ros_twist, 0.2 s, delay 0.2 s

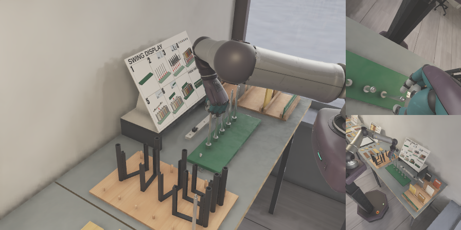R 453 -224 174, 26 -17 -95, -79 53 -31, 14, tips 15 26 124, 15 67 126, 6 44 72, -10 40 63, -22 39 58. Base. Camera 393 773 773, 17 -83 -53, -98 -21 1

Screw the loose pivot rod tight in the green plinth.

twist: {linear: {x: -0.003, y: -0.007, z: 0.000}, angular: {x: 0.01, y: 0.00, z: 1.99}}
gripper: {position: 0.014}
thumb: {thumb_x: 0.000, thumb_y: 0.000, thumb_z: 0.000}
index: {index_x: 0.000, index_y: 0.000, index_z: 0.000}
middle: {middle_x: 0.000, middle_y: 0.000, middle_z: 0.000}
ring: {ring_x: 0.000, ring_y: 0.000, ring_z: 0.005}
little: {little_x: 0.000, little_y: 0.000, little_z: 0.000}
cmd_vel: {linear: {x: 0.000, y: 0.000}, angular: {z: 0.00}}
